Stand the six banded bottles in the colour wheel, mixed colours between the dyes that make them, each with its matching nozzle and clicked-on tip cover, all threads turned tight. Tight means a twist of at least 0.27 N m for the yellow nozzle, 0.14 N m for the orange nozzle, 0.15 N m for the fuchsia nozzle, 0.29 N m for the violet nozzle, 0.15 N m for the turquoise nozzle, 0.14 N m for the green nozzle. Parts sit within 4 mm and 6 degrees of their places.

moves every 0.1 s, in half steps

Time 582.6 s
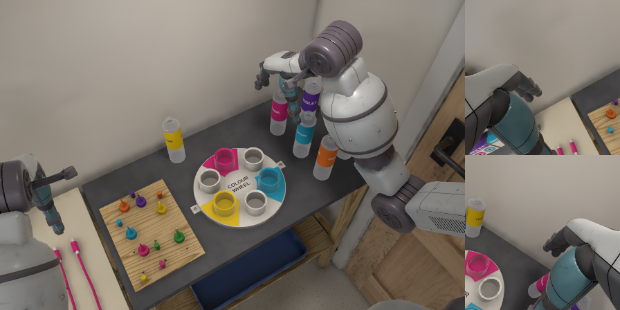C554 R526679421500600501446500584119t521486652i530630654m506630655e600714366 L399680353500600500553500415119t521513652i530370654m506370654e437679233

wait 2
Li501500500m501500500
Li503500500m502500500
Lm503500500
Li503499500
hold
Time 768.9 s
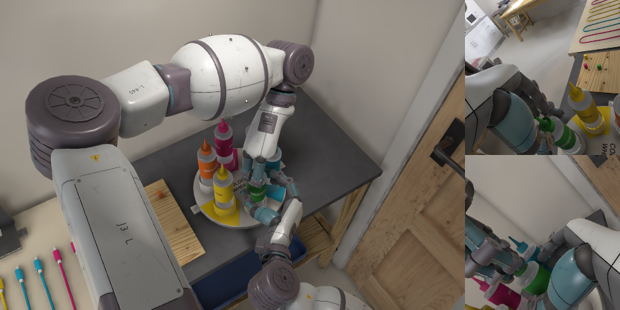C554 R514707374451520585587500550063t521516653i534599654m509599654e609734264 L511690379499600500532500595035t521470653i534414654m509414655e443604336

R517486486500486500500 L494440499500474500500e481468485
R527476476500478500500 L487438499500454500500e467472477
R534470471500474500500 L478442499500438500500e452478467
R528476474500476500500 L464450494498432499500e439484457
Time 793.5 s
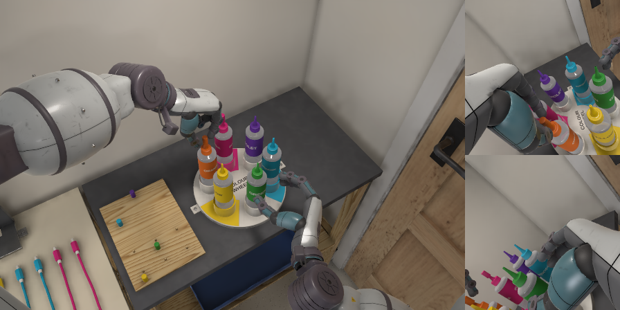C554 R520700367435521573575500567063t521516653i534599654m509599654e630732264 L479683397500600499423500437008t521462653i524422654m509445588e400595292

L500478500t500499500i500500501m500500506e500486496
L502470501t500496500i500503500e502482496
L506472501i500504500
L505482503t500496500i500506500
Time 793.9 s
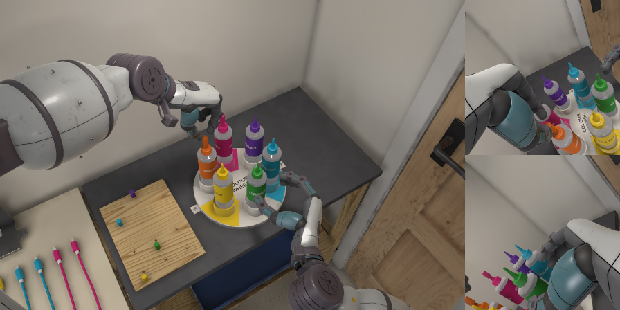C554 R520700367435521573575500567063t521516653i534599654m509599654e630732264 L480677398500600499423500437003t521458653i524425655m509445593e400592291

L502496501t500497500
Lt500497500i501505500
Lt500497500i501506500
Lt500497500i501506500
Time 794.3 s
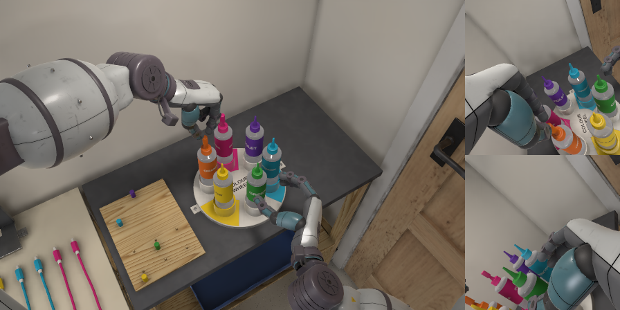C554 R520700367435521573575500567063t521516653i534599654m509599654e630732264 L480677398500600499423500437000t522455653i525431655m509445593e400592291

Lt500497500i501505500
Lt499496500
L500504500t500496500
L498510499t500496500
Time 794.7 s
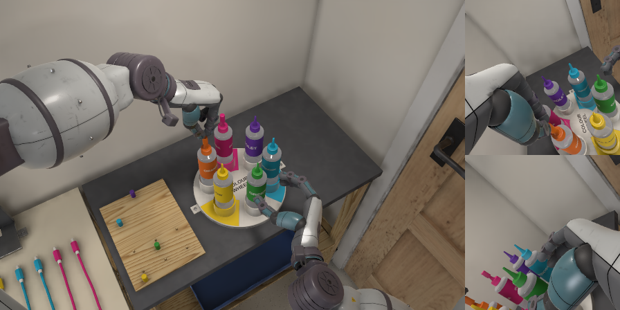C554 R520700367435521573575500567063t521516653i534599654m509599654e630732264 L480678398500600499423500437000t521451653i525434656m509445593e400592291

L498516499t500498500i500504499m500500499
L498518499t500497499i500505498m500500497
L498520499t500496498i500506498m500500496
L496526500t501489496i502512496m500500496
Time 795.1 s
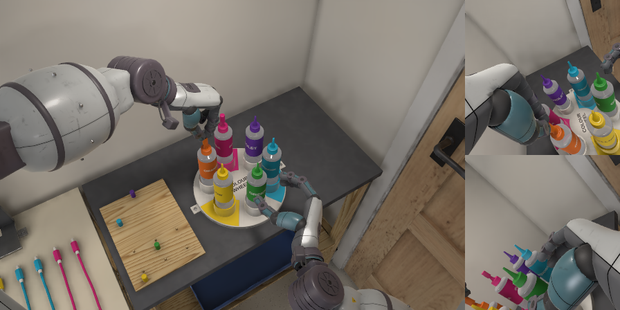C554 R521700367435521573575500567063t521516653i534599654m509599654e630732264 L480679398501600500423500437000t521451653i525434655m509445590e400593292

L496532500t502486495i503516494m500500496
L496536500m500500496
L494538499m500500496
Lm500500496
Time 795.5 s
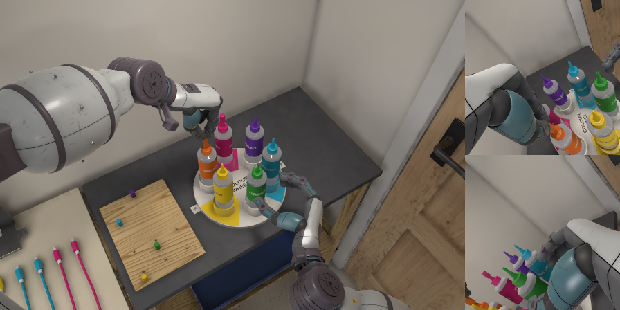C554 R521700366435520573575500567063t521516653i534599654m509599654e630732264 L480680398501600501423501437000t521451653i526435655m509445585e400594292

hold
Lm500500496
hold
L495536497
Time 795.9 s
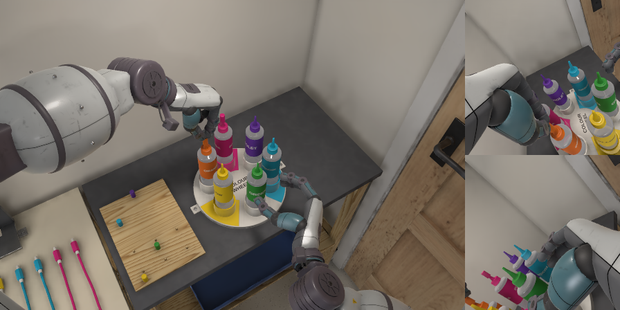C554 R521700366435520573575500567063t521516653i534599654m509599654e630732264 L480680398501600500423501437000t521451653i526436655m509445581e400594292

L495526497t502487496i502514495m500499498e503498504
L494514499t502488496i502513495
L494498499t501494498i500507498m500500502
L494482499499502502500t501504500i499495500m500502508
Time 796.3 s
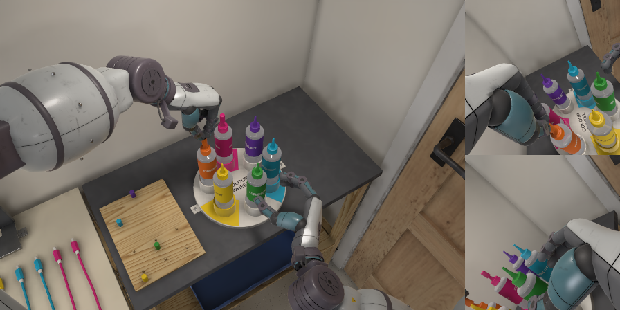C554 R521700367435521573575500567063t521516653i534599654m509599654e630732264 L479679398500600499423500437000t521451653i525435655m509445581e400593291

L482476499500506500500t500512500i498486500m500500510
L466478500500510500500i498483501m500500508
L437494498500512500500m500500507e486518481
L413506500500512500500i499495499m500500503e480524471
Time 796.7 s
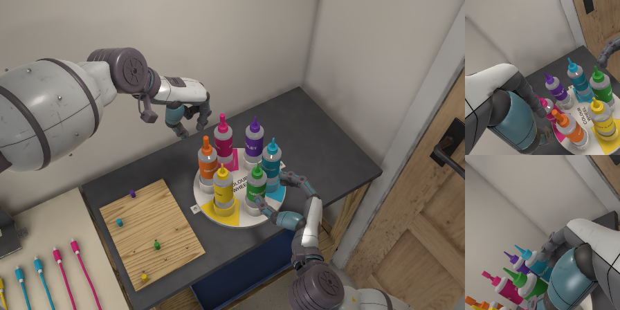C554 R521700367435521573574500567063t521516653i534599654m509599654e630732264 L471675397500600500418500442009t521462653i523419656m509446592e398595288

L396528498500516500500t500502501m500500502e479540472
L390546497500520500500i500501499e482548479
L395562495500522500500e488548489
L404574493500522500500e493548496
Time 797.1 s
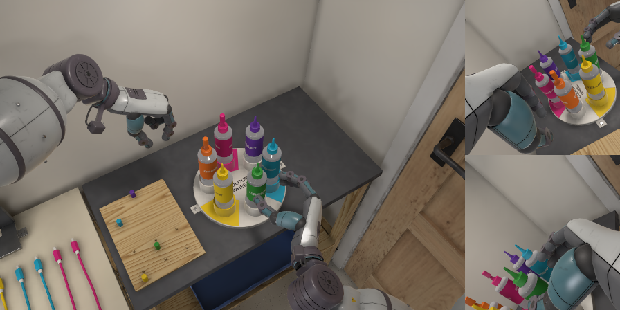C554 R520700367435521573574500567063t521516653i534599654m509599654e630732264 L449685397501600500411501454010t521464654i523421655m509445593e394603283

L414588490499518502500e496550500
L421590491499514502500e499544502
L427600487499510502500e500548504
L429598488500508500500e502546505
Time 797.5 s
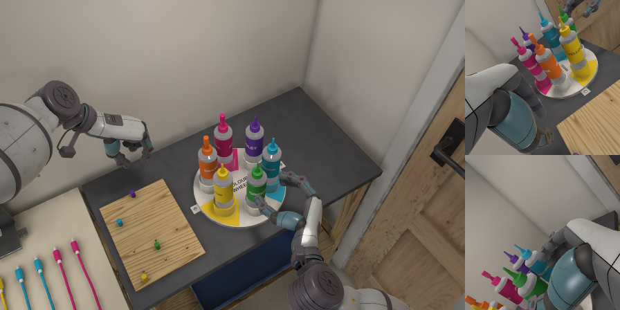C554 R520700367435521573575500567063t521516653i534599654m509599654e630732264 L434704395500600500407500463010t521464654i523421655m509445593e393613283

L438590489
L448576490499504502500
L465554492
L480534496
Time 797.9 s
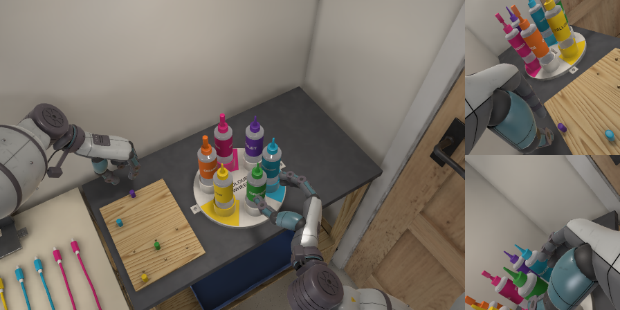C554 R520700367435521573575500567063t521516653i534599654m509599654e630732264 L424718393501600499406500466010t521464654i523421655m509445593e394621284

L491514500
hold
hold
hold
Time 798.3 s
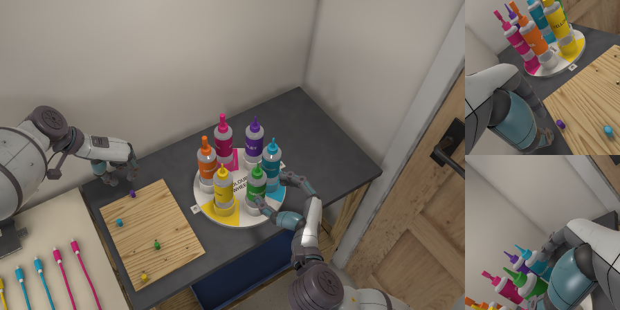C554 R520700367435521573575500567063t521516653i534599654m509599654e630732264 L423719393500600499406500465010t521464654i523421655m509445593e394622285

L500502500
hold
hold
L504508497
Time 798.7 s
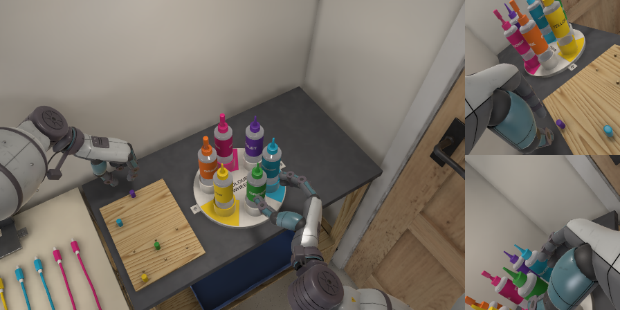C554 R520700367435521573575500567063t521516653i534599654m509599654e630732264 L423719393500600499406500465010t521464654i523421655m509445593e394622285

L508518493
L515534490e501506498
L517542489e502510501
L514544492e504514502
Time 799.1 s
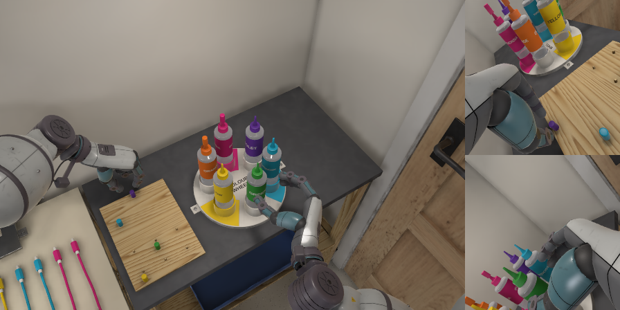C554 R520700367435521573575500567063t521516653i534599654m509599654e630732264 L426726391500600499406500465010t521464654i523421655m509445593e394624285

L508540493e504518502
L503532499e504514505
L500526500e504512505
L498516499e502506501
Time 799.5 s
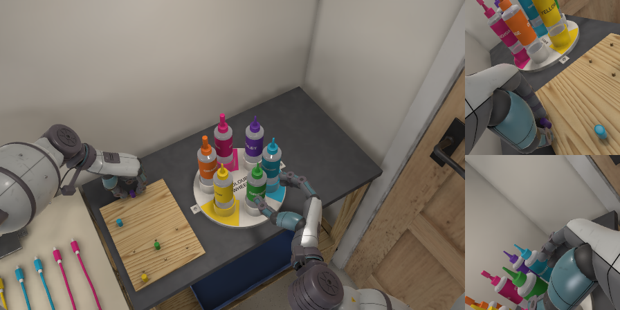C554 R520700367435521573575500567063t521516653i534599654m509599654e630732264 L427732390500600499406500465010t521464654i523421655m509445593e395627286

hold
hold
Lt500496499i500501500
Lt500493499i500505500
